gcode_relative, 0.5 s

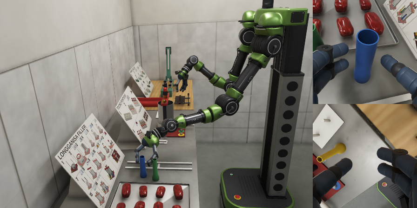R 561 -189 973, 23 5 -97, -62 -76 -18, 32, tips 0 -25 146, 12 24 147, -12 24 146. L 714 626 878, 22 85 -48, 97 -25 0, 42, tips 0 30 145, 12 -29 146, -12 -29 147. Base. Camera 499 1653 1567, 12 -93 -36, -99 -11 -5

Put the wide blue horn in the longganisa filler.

T2 G91 G1 X0.0 Y1.1 Z-0.4 A0.0 B0.0 C0.0 S33.2
T2 M100 (thumb) 0.0 -5.1 0.1
T2 M100 (index) 0.0 3.8 0.0
T2 M100 (middle) 0.0 4.6 0.0
